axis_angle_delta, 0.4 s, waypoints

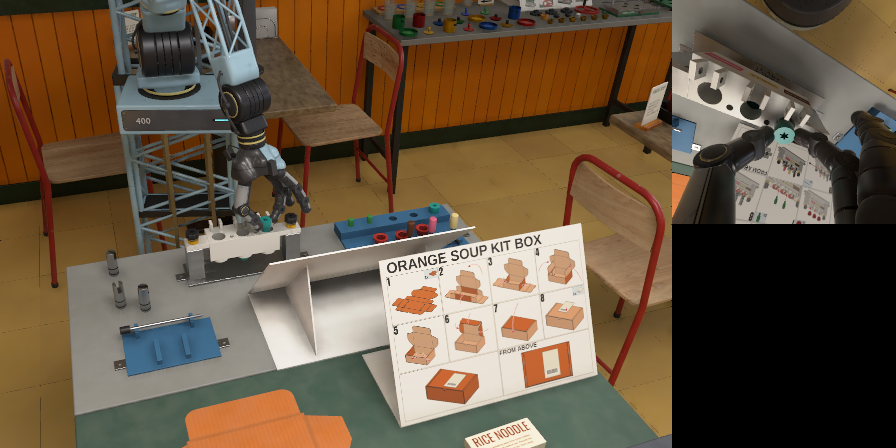R 490 243 928, 11 13 -98, -63 78 3, 23, tips 0 -24 175, 30 96 176, 0 22 178, -30 95 176. Base. Camera 1815 248 1786, -83 10 -55, 9 99 3

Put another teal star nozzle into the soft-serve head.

position: 0.0 0.2 -0.8; rotation: -0.35 0.86 -0.37 0.3; gripper: 0.8; thumb: 0.0 0.7 -0.2; index: 0.0 0.0 0.0; middle: 0.0 -1.1 -0.4; ring: 0.0 0.1 -0.1
base: 0.0 0.0 0.0
